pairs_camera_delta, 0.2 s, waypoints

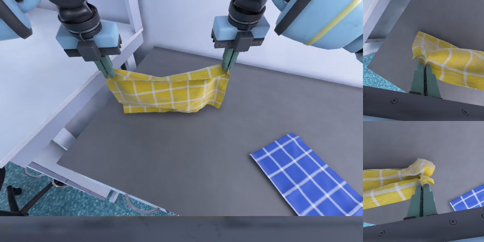R 127 -157 448, -2 46 89, 99 -9 7, 2. L -195 -130 430, -2 46 89, 99 -8 7, 2. Base. Head 0 54. Camera 1264, 0 -58 -81

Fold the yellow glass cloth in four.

R: position x=+2 y=+17 z=+0 grip=-2 | L: position x=+2 y=+16 z=+1 rotation rx=+0.5 ry=+0.0 rz=+0.0 grip=-2 | base forward=+0 left=+0 turn_left=+0.0
